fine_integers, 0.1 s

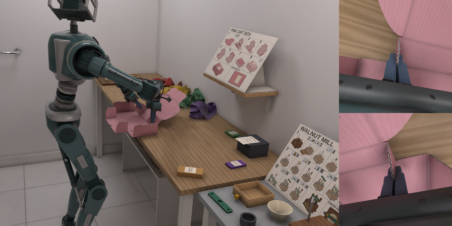R 433 -114 854, -7 0 -100, 0 -100 0, 2. L 439 112 863, 61 -2 -80, -2 -100 2, 2. Base. Camera -277 -1862 1586, 40 85 -34, 91 -40 6
43341,-11382,85408,-31379,48,1077,215,43863,11167,86258,29581,-184,9975,209,0,0,0

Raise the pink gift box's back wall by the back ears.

43919,-11195,85464,-31325,15,1060,0,44499,10979,86230,29511,-273,10076,0,-6,-15,0
